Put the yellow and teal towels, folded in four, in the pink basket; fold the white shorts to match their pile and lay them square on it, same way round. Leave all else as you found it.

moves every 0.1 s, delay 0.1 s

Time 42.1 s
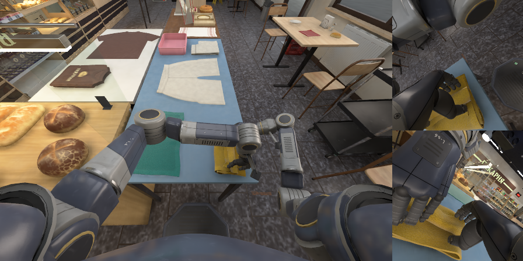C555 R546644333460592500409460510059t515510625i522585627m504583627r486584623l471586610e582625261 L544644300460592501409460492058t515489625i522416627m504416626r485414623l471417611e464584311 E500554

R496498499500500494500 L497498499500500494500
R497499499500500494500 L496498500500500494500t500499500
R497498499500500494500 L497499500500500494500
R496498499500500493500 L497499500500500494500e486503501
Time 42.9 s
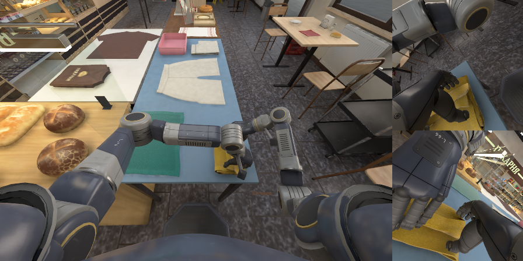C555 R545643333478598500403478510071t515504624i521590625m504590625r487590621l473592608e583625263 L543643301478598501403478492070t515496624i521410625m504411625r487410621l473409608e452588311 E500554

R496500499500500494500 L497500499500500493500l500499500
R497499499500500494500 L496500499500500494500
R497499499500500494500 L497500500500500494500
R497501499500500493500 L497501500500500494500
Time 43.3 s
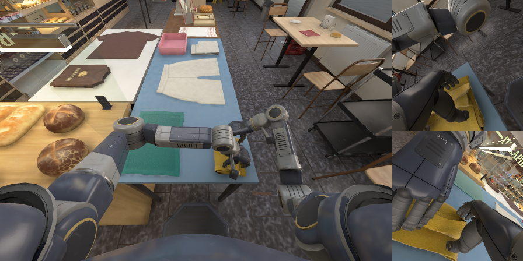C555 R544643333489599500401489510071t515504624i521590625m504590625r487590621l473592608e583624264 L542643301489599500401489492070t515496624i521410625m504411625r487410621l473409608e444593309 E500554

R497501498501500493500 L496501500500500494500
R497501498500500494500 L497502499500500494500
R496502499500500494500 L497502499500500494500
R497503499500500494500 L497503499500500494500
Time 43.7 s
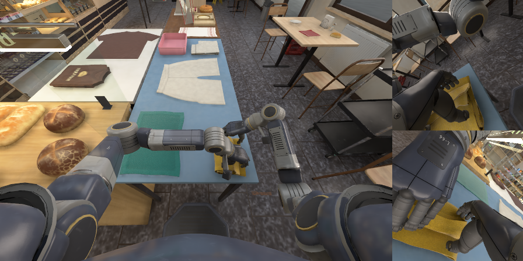C555 R543644333498600500401498510071t515504624i521590625m504590625r487590621l473592608e583623265 L542644301497600500400497492070t515496624i521410625m504411625r487410621l473409608e439596307 E500554

R497503499500500494500e504497503 L497503500500500494500
hold
L499500499500500499500
hold
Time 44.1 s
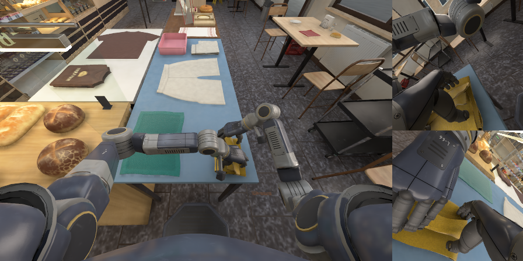C555 R543645333505600500401505510071t515504624i521590625m504589625r487590621l473592608e584623266 L541645301505600500400505492070t515496624i521410625m504411625r487410621l473409608e435599304 E500554

hold
hold
R501500498 L501501501
R503501498 L504502503
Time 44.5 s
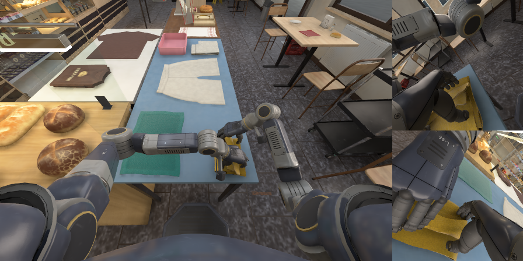C555 R543645333505600500401505510071t515504624i521590625m504589625r487590621l473592608e584623266 L541645301505600500400505492070t515496624i521410625m504411625r487410621l473409608e435599304 E500554

R506501498 L507502504500501500500
R508501498 L509502504
R510500498 L511501502e511496504
R511500498 L512500500
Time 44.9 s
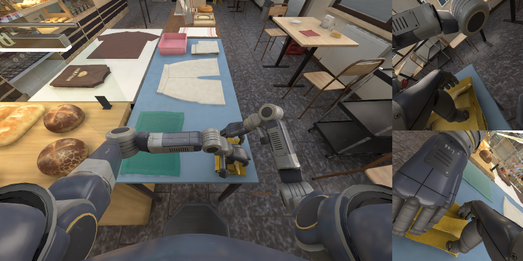C555 R546646332505600500401505510071t515504624i521590625m504590625r487590621l473592608e585623265 L545647303505600500400505493070t515496624i521410625m504411625r487410621l473409608e438599305 E500554

R513499499m500499500 L512499499
R513499499 L513499499
R513499499 L513499499
R513499499 L512499499
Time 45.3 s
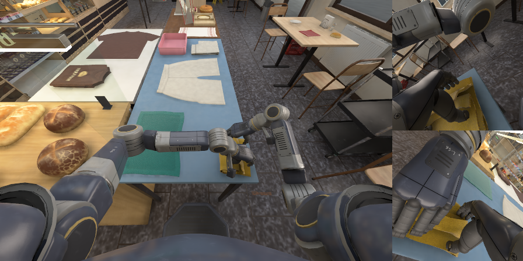C555 R552646332505600500401505510071t515504624i521590625m504589625r487590621l473592608e586623264 L551647304505600500400505493070t515496624i521410625m504411625r487410621l473409608e444598306 E500554

R512498499 L512499498
R512498499 L512498498
R512498499 L512497499
R512497499 L511497498
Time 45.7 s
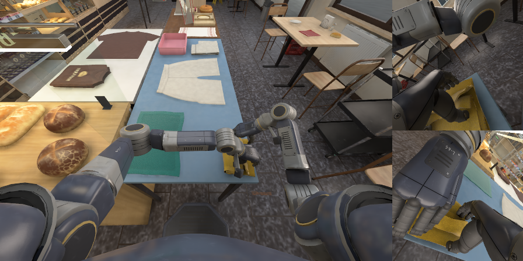C555 R558645332505600500401505510071t515504624i521590625m504589625r487590621l473592608e588622263 L557646303505600500400505493070t515496624i521410625m504411625r487410621l473409608e451597307 E500554

R510496499 L510497498
R509497499 L508496498
R507498499 L506497499
R504498499 L504498499e505496502
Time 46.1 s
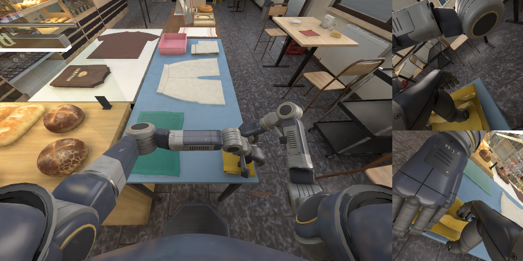C555 R563644332505600500401505510070t515504624i521590625m504589625r487590621l473592608e589621263 L561645303505600500400505493070t515496624i521410625m504411625r487410621l473409608e454596307 E500554

R501498499
hold
hold
hold
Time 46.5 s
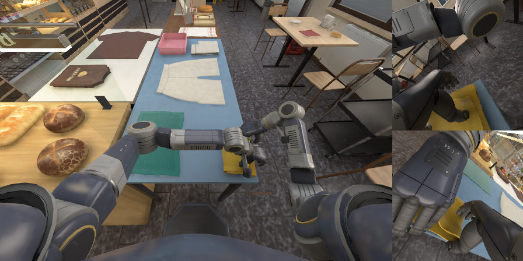C555 R563644332505600500401505510070t515504624i521590625m504589625r487590621l473592608e590621263 L562645303505600500400505493070t515496624i521410625m504411625r487410621l473409608e455595308 E500554

hold
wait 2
R499490503500501501500t500504500i500496500m500497500r500497500l500498501 L494490498500499501500t500497500i500504500m500503500r500503500l500503501
R498481508500504503500t500512500i500488500m500489500r500488500l500489501 L487479497500497503500t500489500i500512500m500511500r500512500l500513501
R496476512500507503500t500513500i500486500m500488500r500487500l500488501 L479474497500495503500t500488500i500513500m500512500r500512500l500514501
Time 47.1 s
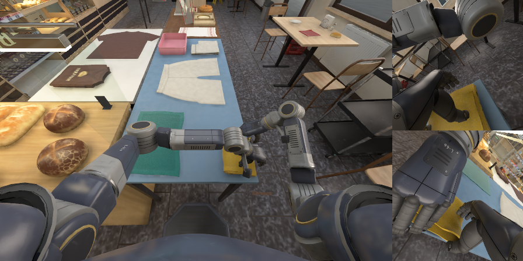C555 R563641333504600500401504512067t515506624i521588625m504587625r487588621l473590609e590619266 L560642303504600500400504492067t515495624i521413625m504412625r487412621l473410609e454593309 E500554

R494477515501508503500t500507500i500493500m500492500r500493500l500493500 L472475498500494503500t500489500i500507500m500511500r500511500
R492482516501508502500t500509500i500496500m500499500r500496500l500496499 L465480500500493502500t500497500i500505500m500505500r500505500e473492504
R489488515500509500500t500501500i500498500m500497500r500497500l500499500 L461486502500492501500t500498500m500503500e467496501
R486491515500509499500t500503500i500497500l500497500 L458489504500491500500t500501500i500500501m500500501e463500496
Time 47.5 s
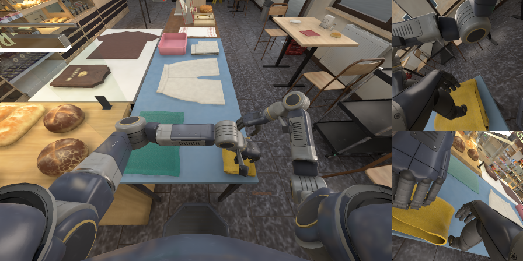C555 R561633339500600500402500522046t515516624i521577625m504578625r487578621l473580609e591617270 L549633303501600500401501483045t515483624i521423625m504424625r487424621l473423609e446591310 E500554

R484492514500508500500t500508499i500495500m500496500 L456490506500490500500t500492499i500503500m500502500e460502493
R482493513501508500500t501521495i500489498m500494498 L453492508500490501500t500497500i500501500m500501500e458502489
R481494513501509500500t500503500i500499500m500498500 L452493510499489501500t500493499i500505499m500503499e457501486
R479494513500509500500t500493501i500503500m500501500 L451493511499489500500t500502500i500499500m499500500
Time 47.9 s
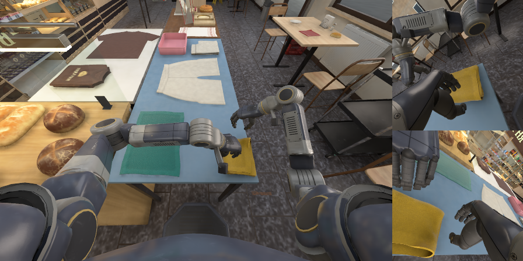C555 R555630346500600500406500535031t515526623i521571625m504573625r487575621l473577609e590615274 L530628306501600501405501469038t515479624i521426625m504426625r487425621l473423609e428591307 E500554

R477494513500508500500i500506501m500503501 L450494512500488501500t500502500i500499500m500499500
R476496513501508500500 L450495513500488501500m500499500
R476497513501509500500e495496511 L450496514500488501500e459498471
R476497513500509500500 L451496514500488500500e462496469
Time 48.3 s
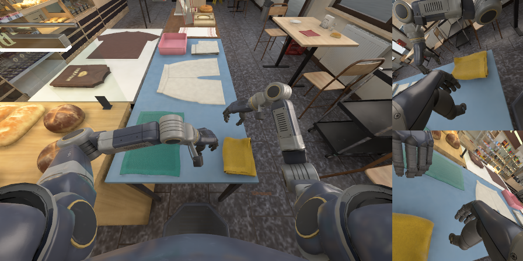C555 R545628353500600500412501547039t515520624i521574625m504574625r487575621l473577609e587614279 L508626312501600500413500451040t515480624i521426625m504425625r487425621l473423609e408593297 E500554

R476497513500508500500 L453497515500488500500e466497467
R476498512501508500500 L455498516500487501500e472497469
R477499512501508500500 L457499516500487501500e477497471
R477499512500508500500 L460499518500488501500
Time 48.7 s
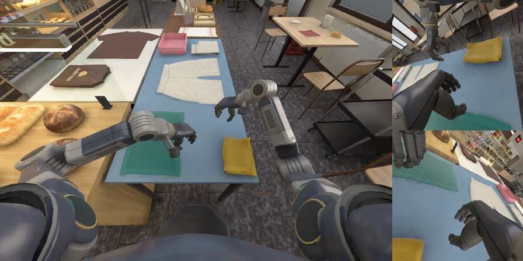C555 R533627360501600500420501560040t515520624i521574625m504574625r487575621l473577609e583612286 L485625320501600500425500434040t515481624i521425625m504426625r487425621l473423609e390591279 E500554

R476499512500508500500 L461500520500488500500
R476501512501509500500 L461501522500487500500
R476501512501509500500 L462501525500486501500
R475501512500509500500 L463502528500486501500e494496490
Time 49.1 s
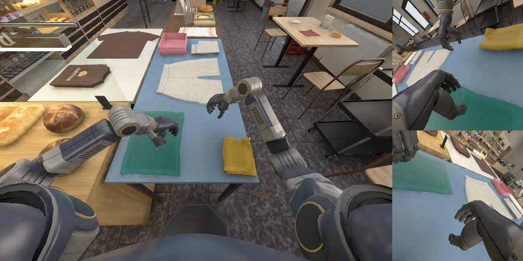C555 R524627365501600500427501568040t515519624i521574625m504574625r487575621l473577609e579610290 L469625328501600500438500422040t515481624i521425625m504426625r487425621l473423609e386591270 E500554

R475502512500508500500 L463503531500486500500e496496493
R474503511501508500500 L464503533500485500500e498498498
R474503511501509500500 L465503534501485500500e500498503
R473504511500509500500 L466504535501486501500
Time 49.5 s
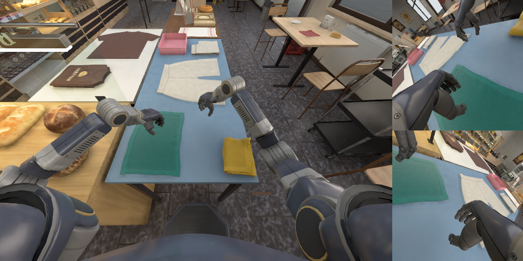C555 R512628371501600499437501577040t515519624i521574625m504574625r487575621l473577609e572608295 L452626342501600499457500410040t515481624i521425625m504426625r487425621l473423609e384590267 E500554

R473504511500508500500 L467505536501487501500
R473504511501508501500 L470506535500487500500
R472505510501508501500 L472506535500488500500
R472506509501508500500 L474506535501490501500e506496517
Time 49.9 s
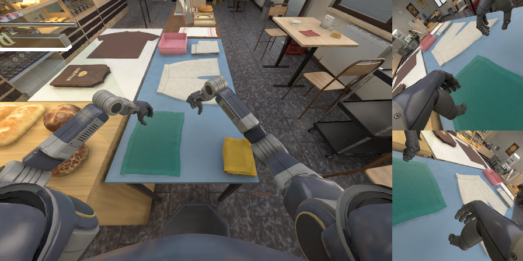C555 R498631377500600499449501586040t515519624i521574625m504574625r487575621l473577609e561604301 L436629360501600499479499402040t515481624i521425625m504426625r487425621l473423609e386590272 E500554

R472507509501508500500 L476508534501491501500e507495518
R472511508500507500500 L478512532501491500500e510499518
R472515507500507500500 L480517531501493500500e512501518
R474518506501506500500 L484521528501495500500
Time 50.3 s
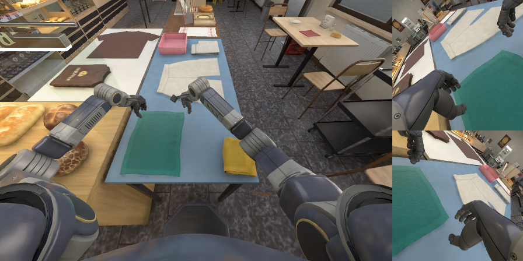C555 R485635381500600499459501591040t515519624i521574625m504574625r487575621l473577609e549600304 L425634376501600500493500400040t515481624i521425625m504426625r487425621l473423609e390589280 E500554

R477520505501505500500 L489522524501496501500
R483517503501504500500 L493518518501497501500
R489511501 L496513512501498500500
R496505500500501501500 L498506505
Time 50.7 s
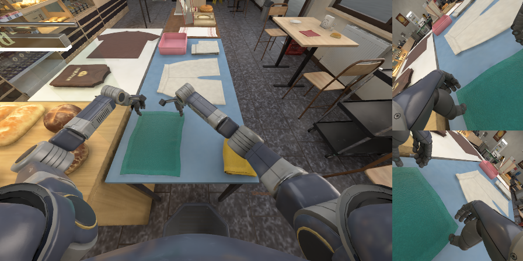C555 R476644384501600499466501594040t515519624i521574625m504574625r487575621l473577609e541598304 L420644386500600500498500400040t515481624i521425625m504426625r487425621l473423609e395590285 E500554

R499500499500501501500
hold
hold
hold
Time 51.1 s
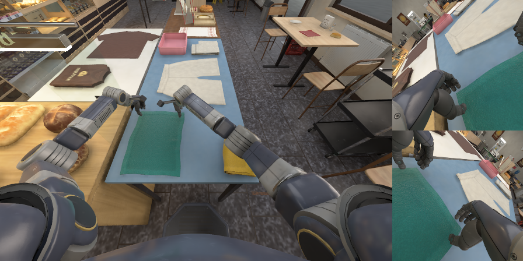C555 R475644384500600499467501594040t515519624i521574625m504574625r487575621l473577609e540598304 L419645387500600500499500400040t515481624i521425625m504426625r487425621l473423609e396591285 E500554

hold
L502499499
R503499499 L503498499
hold
L502498499
hold
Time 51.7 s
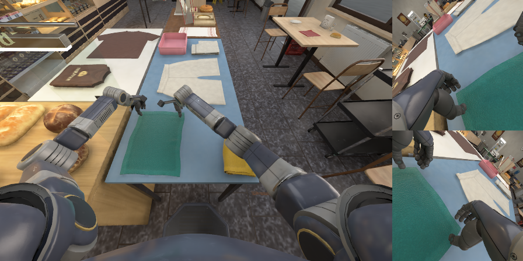C555 R475644384500600499467501594040t515519624i521574625m504574625r487575621l473577609e540598304 L420645387500600500499500400040t515481624i521425625m504426625r487425621l473423609e396591285 E500554

hold
R501503498 L501503498
R501507497 L501506497
R501508497 L501508497
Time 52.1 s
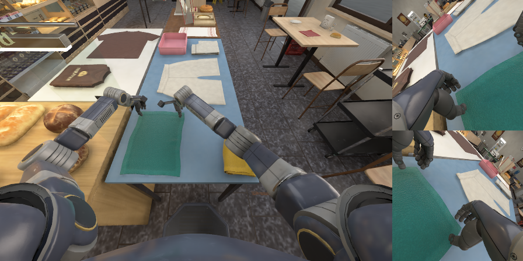C555 R475646384500600499467501594040t515519624i521574625m504574625r487575621l473577609e540599304 L420646387500600500498500400040t515481624i521425625m504426625r487425621l473423609e396591285 E500554

R501508497501500500500 L501508497
R501508497 L501508497499500501500
R502507498 L501507498
L501504498500500500500
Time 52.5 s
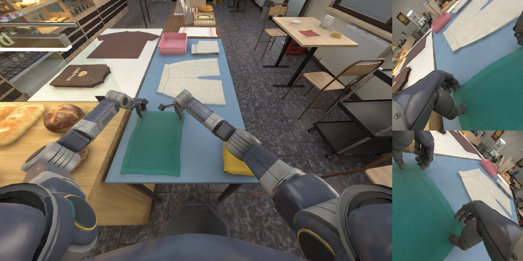C555 R475650383500600500467500594040t515519624i521574625m504574625r487575621l473577609e541600303 L420650386500600500498500400040t515481624i521425625m504426625r487425621l473423609e397593285 E500554

hold
L501499499
hold
R501500499
R501501499 L501500499
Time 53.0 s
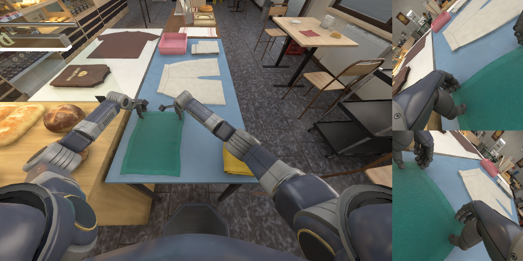C555 R475650383500600500467500594040t515519624i521574625m504574625r487575621l473577609e541600303 L420650386500600500498500400040t515481624i521425625m504426625r487425621l473423609e397593285 E500554

R501501498 L501501499
R501502498 L501502499
L501503499
R501502499i501501501 L501503499
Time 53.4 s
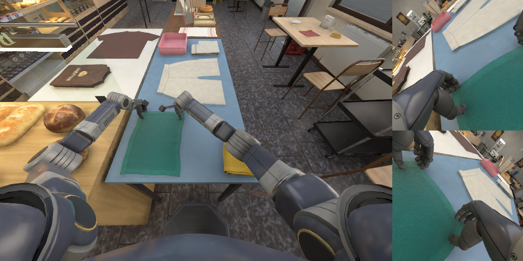C555 R475651383500600500467500594040t515519624i521574625m504574625r487575621l473577609e540600303 L420651386500600500498500400040t515481624i521426625m504426625r487425621l473423609e397594285 E500554

hold
Rt499500501
R501503499 L501503499m500499501
hold
R501504498
Lt500499501i500500501
Rt500499500m500500501
hold
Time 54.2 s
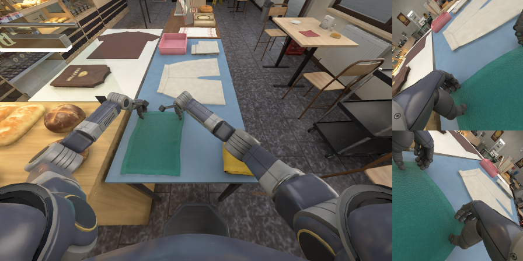C555 R475651384500600501467499594040t515520625i521574626m504574625r487575621l473577609e540600303 L420651387500600500498500400040t515481624i521426625m504426625r487425621l473423609e397594285 E500554

hold
Li500499500
Ri500502500
Rt500505500i500495500m500495500r500496500l500497500 Lt500494500i500506500m500504501r500504500l500503500
Rt500506500i500494500m500494500l500496500 Lt500493499m500505500r500505500l500504500
Rr500496500l500496500 Li500507500m500506500
R502505499t501506500i500494500m500494500r500496500l500496500 Lt500493499i500508499m500506499r500505500l500504500
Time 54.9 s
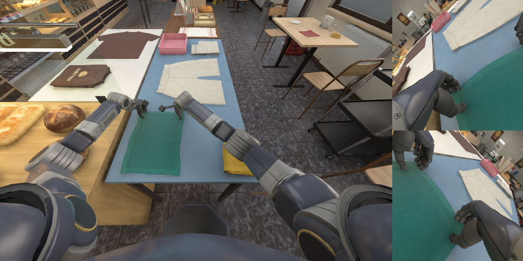C555 R475651384500600501467499594031t514523625i521569626m504569626r487571621l472573609e540600303 L420651387500600500498500400030t515476624i521431626m504430625r487429621l472426609e397594286 E500554

Rt501506500i500494500m500494500r500496500l500496500 Li500507500m500505500r500505500l500504500
Rt501506500i500494500m500494500r500496500l500495500 Li500507499m500505500l500504500
R502505498t500507500i500493500m500494500r500496500l500495500 Lt500496500i500506500m500504500r500505500l500505500
Rt500507499i500493499m500494499r500496500l500495500 Li500506500m500505500r500505500l500505500
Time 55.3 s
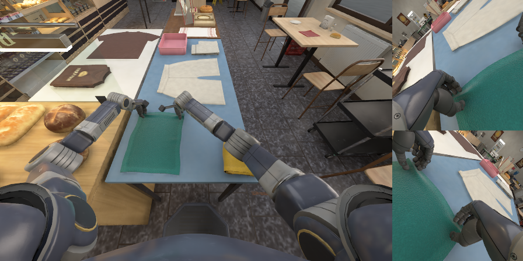C555 R475651384500600501467499594022t515527625i521563626m504564626r487567621l472569609e540600303 L420651387500600500498501400020t515472624i521438625m504436625r487434621l472430609e397594286 E500554

Rt500507499i500493499m500494499r500496500l500495500 Lt500496500i500505500m500504500l500506500
Rt500507500i500494500m500494500r500496500l500494500 Lt500496500i500506499m500504500r500505500l500506500
Rt500506500i500495500r500496500l500494500 L500504498t500496500i500507499m500504500r500505500l500506500
Rt501506500i500495500m500495500r500496500l500494500 Lt500495500m500504500r500505500l500506500
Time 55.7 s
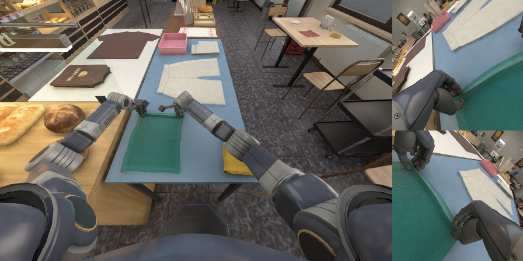C555 R474651384500600501467499594008t514533625i521556626m504557626r487561621l472561610e540600303 L420651387500600500498500400010t515469624i521445625m504442625r487441621l472439610e397594286 E500554

Rt501508499i500493499m500494500r500496500l500494500 L500503498t500495500i500504500m500504501r500505500l500506500
Rt501507499i500493499r500496500l500494500 Lt500494500i500504500m500504501r500505500l500506500
Rt501504499i500495499m500494500r500496500l500494500 Lt500494499i500505499m500504500r500505500l500506500
Ri499498499m500493499r500496500l501494500 Lt500496500i500505499m500506500r500505500l501506500
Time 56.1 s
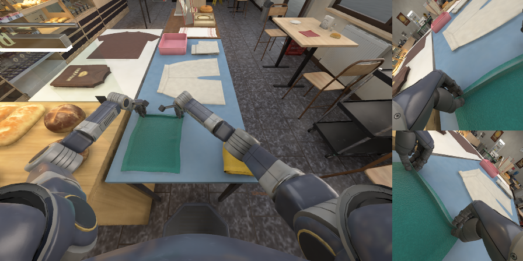C555 R474650384500600501467499594004t514533626i522553626m504553627r487557621l472554610e540600303 L420651387500600500498500400004t515467625i521449626m504446626r487447622l472446610e397594286 E500554

Rt502520494i499490496m500495497r500490500 Lt500497499m500506500r500505500l501505500
Rt504534487i498484493m500493495 Li500501500m500506500r500505500
Rt506544479i498479490m501491494 Lt501486496i499506498m500503498
R503505498i497479490m501489494 Lt502472490i498512495m500505496
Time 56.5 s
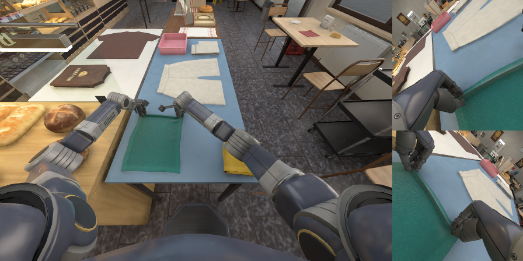C555 R474651384500600501467499594001t514535626i522550626m504551626r487547621l473550610e540600303 L420651387500600500498500400003t515468626i521450626m504451626r487452622l473451610e397594285 E500554

Rt506542478 Lt504460482i497519491m501508494
Rt506541479 Lt505458480i497521490m501510494
L499503499
Lm501512494
Lt505459479
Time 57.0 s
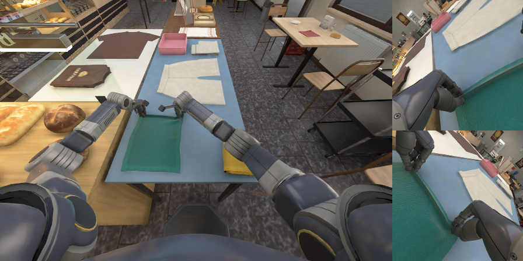C555 R474651384500600501467499594000t514536625i521551626m507551626r487547621l473549610e540600303 L420651387500600500498500400001t515466625i522451625m503449626r487453622l473451610e397594286 E500554

hold
hold
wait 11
Le504506500
L500503499e509515498
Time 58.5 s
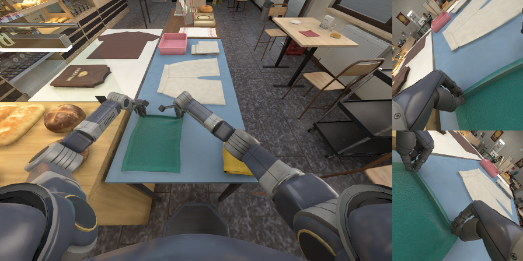C555 R474651384500600501467499594000t514536625i522551626m507551626r487547621l473549610e540600303 L420651387500600500498500400001t516465625i522450625m505449626r487453622l473451610e398595285 E500554

Le514521497
Le516521498
Le517520498
Le518519499
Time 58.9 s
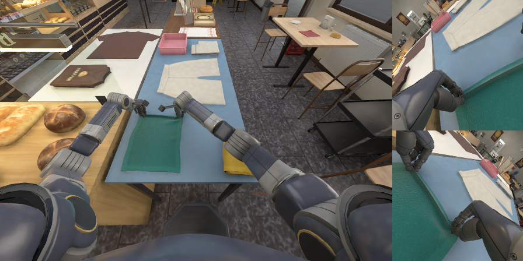C555 R474651384500600501467499594000t514536625i521551626m507551626r487547621l473549610e540600303 L420651387500600500498500400001t516465625i522450625m505449626r487453622l473451610e402601284 E500554

Le518517500
Le519516500
Le519514501
Le519513501
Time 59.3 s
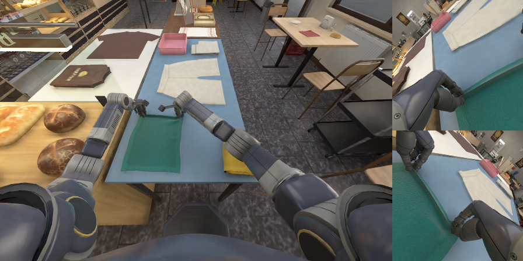C555 R474650384500600501467499594000t514536625i522551626m507551626r487547621l473549610e540600303 L420651387500600500498500400001t516465625i522450625m505449626r487453622l473451610e411610284 E500554

Le520512502
R503504498 L500502498e519510502
R503499496t506541479 L500497496e511506500
R504492494500501500500 L500489494501500500500
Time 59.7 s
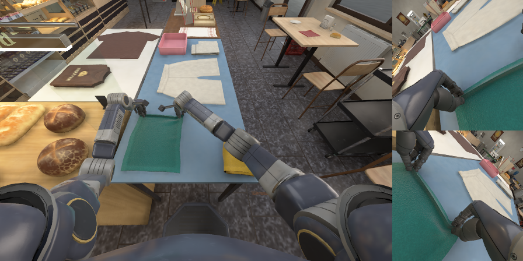C555 R474650384500600501467499594000t514536625i522551626m507551626r487547621l473549610e540600303 L420651387500600500498500400001t516465625i522450625m505449626r487453622l473451610e418614284 E500554

R505482490501501500500 L500479490502500501500
R505474486502500501500 L500472485503499501500
R504473483504500501500 L499471481504499500500
R503475480504500501500 L499473480505500500500
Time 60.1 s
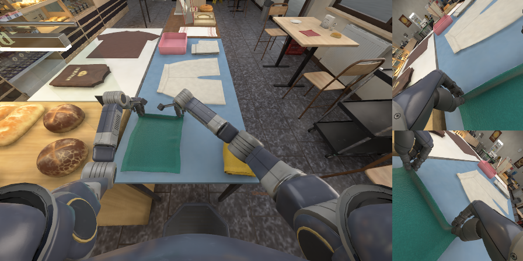C555 R476642379498600503468497595000t514537625i522552626m507551626r487547621l473549610e546604301 L421642381500600503499503400001t516465625i522450625m505448626r487453622l473451610e418617279 E500554

R502476478505500501500 L498475478505500500500
R502478476506500502500 L498476475506500500500
R502481474506500502500 L499480473506500500500
R502484472505500502500 L499483472506500501500
